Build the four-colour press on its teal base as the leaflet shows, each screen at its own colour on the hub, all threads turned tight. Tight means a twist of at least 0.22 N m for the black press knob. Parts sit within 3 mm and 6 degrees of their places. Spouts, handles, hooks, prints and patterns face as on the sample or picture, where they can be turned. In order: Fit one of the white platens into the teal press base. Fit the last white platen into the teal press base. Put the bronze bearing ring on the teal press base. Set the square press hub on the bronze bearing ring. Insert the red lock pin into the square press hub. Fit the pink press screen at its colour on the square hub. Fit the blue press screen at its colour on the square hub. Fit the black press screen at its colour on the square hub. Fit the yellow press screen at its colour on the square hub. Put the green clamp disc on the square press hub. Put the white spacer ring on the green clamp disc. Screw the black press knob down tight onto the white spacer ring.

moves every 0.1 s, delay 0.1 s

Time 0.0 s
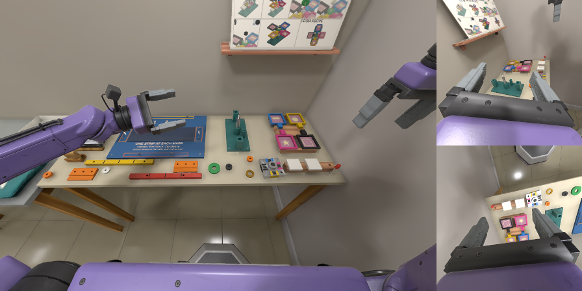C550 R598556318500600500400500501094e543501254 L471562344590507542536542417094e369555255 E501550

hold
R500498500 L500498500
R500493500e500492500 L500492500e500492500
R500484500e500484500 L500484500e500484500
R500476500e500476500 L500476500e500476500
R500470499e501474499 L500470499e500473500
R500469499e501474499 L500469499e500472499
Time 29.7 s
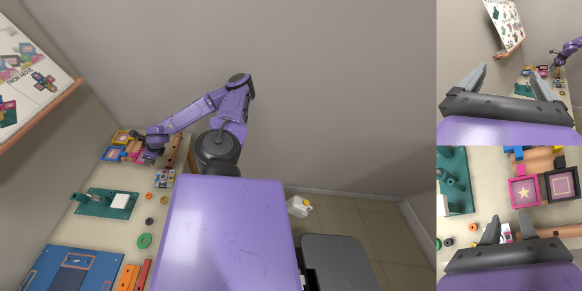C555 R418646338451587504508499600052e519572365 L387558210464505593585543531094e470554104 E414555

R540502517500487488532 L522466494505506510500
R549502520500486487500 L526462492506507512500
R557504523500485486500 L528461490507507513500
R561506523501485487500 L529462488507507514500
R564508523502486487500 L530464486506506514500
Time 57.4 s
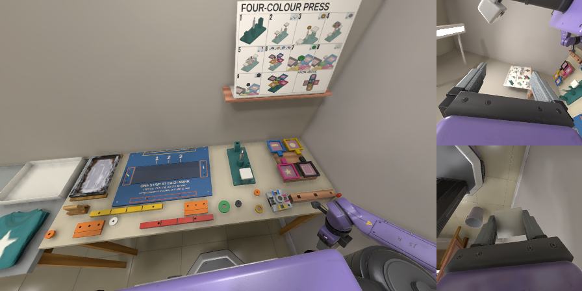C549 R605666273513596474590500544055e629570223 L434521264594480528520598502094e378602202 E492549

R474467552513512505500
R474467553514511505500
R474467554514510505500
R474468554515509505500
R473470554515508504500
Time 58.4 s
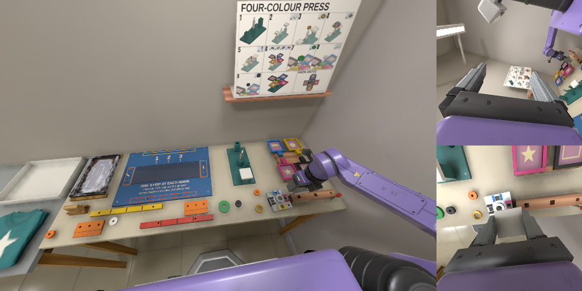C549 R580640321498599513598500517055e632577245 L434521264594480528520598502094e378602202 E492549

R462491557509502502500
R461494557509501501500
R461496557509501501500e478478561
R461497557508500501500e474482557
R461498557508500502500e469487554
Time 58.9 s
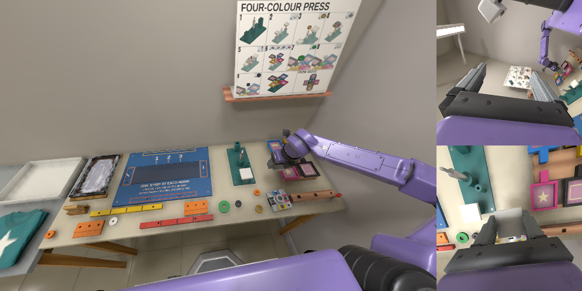C549 R564635346497596526599499515055e627566273 L434521264594480528520598502094e378602202 E492549

R460498557508500502500e467492550
R461500557509501502500e463494547
R461502556508501501500e461499544
R462507556508501501500
R462511555508501501500
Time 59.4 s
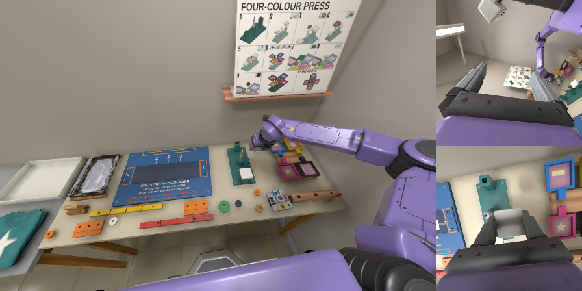C549 R546635371495593537599500514055e612562296 L434521264594480528520598502094e378602202 E492549

R465517552508501501500
R468520548508500501500
R474520539506500501500
R480517531505500501500
R487512521504500500500
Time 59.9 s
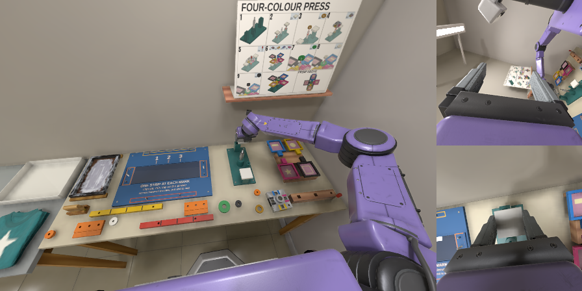C549 R531642392494589546599500512055e593567310 L434521264594480528520598502094e378602202 E492549

R491509514503500500500
R496506508
R498503505
hold
hold
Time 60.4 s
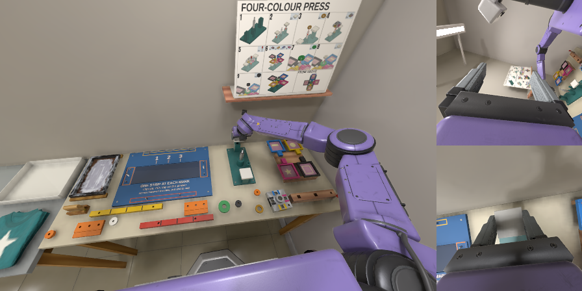C549 R528645398494587549599500512055e586570313 L434521264594480528520598502094e378602202 E492549

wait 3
R500501500
hold
R500502500
R500503500
R500505500
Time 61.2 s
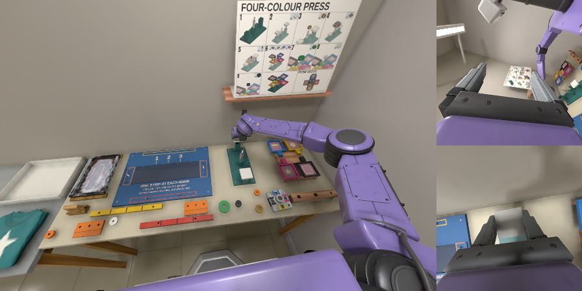C549 R528646398494587549599500512055e586571313 L434521264594480528520598502094e378602202 E492549

R500505500
R500506500
R500506500
R500505500
R500503500
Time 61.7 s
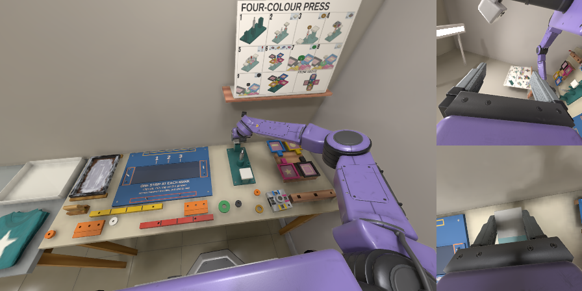C549 R528648398494587549599500512055e585572313 L434521264594480528520598502094e378602202 E492549

hold
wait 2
R500498500
R500496500
R500494499
R500493499
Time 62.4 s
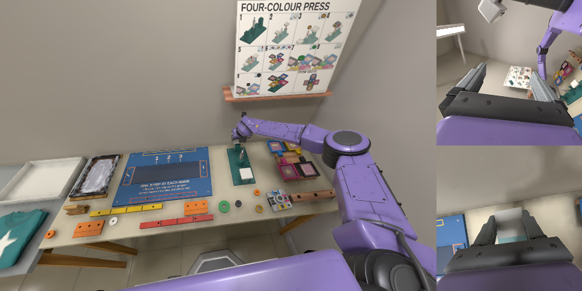C549 R528649398494587549599500512055e585572313 L434521264594480528520598502094e378602202 E492549

R500494499
R500496499
R500500499
R500503499
R501505499
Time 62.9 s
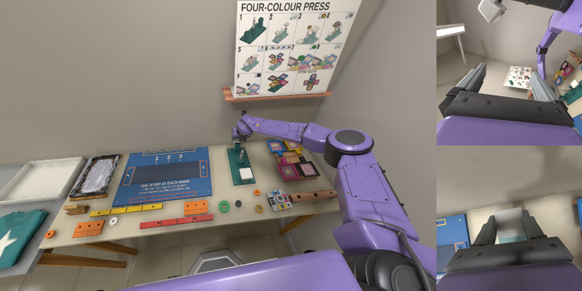C549 R528647398494587549599500512055e586571313 L434521264594480528520598502094e378602202 E492549

R500506500
R500505500
R500504500
hold
hold
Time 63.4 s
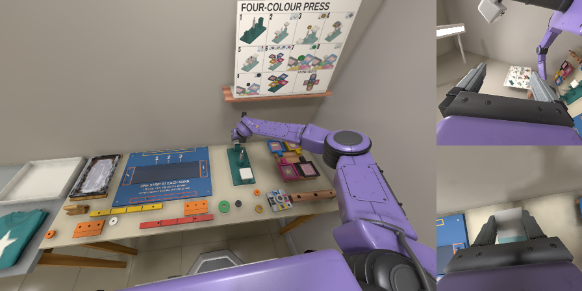C549 R528649397494587549599500512055e585572313 L434521264594480528520598502094e378602202 E492549

hold
R500498500
R500496500
R500493500
R500492500
R500494501
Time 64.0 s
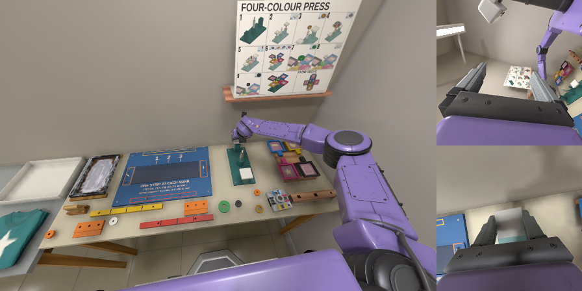C549 R528648397494587549599500512055e586572313 L434521264594480528520598502094e378602202 E492549

R500497502
R500501503
R499503502
R499505501
R500505500
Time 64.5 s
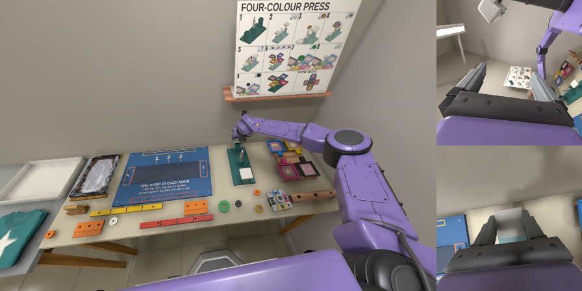C549 R528647398494587549599500512055e585571313 L434521264594480528520598502094e378602202 E492549

R501505500
R501504500
hold
hold
hold
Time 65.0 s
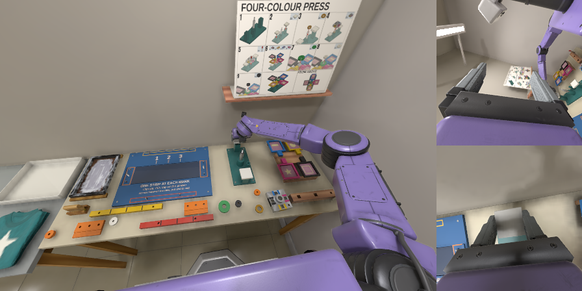C549 R528649398494587549599500512055e585572314 L434521264594480528520598502094e378602202 E492549

R500498500
R500496500
R500493499
R500493498
R500494497
R500497497
